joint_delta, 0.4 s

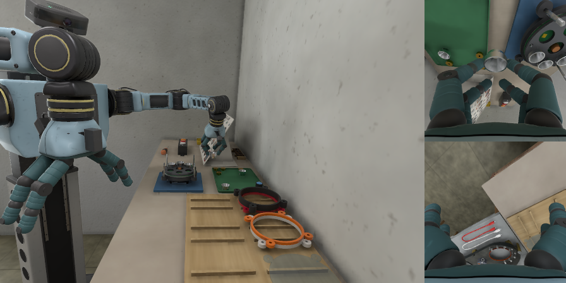R joints 122 35 -121 74 -62 87 117, 556 -234 233, 0 0 -100, -7 100 0, 112, tips 19 -85 119, 19 84 120, -19 84 120, -19 -84 120. L joints 97 72 -95 100 -96 111 -111, 415 433 155, -24 28 -93, -73 -68 -2, 31, tips 18 24 131, 19 -23 131, -19 -13 128, -19 14 129. Torso joints 703. Base. Camera 909 -428 422, -49 84 -23, 86 51 5

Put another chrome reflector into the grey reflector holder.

R499499500499499499500500t500500500i500501499m500501499r500499499 L502547468722562488692485t500493498i500511497m500500500r500499500 B500500500
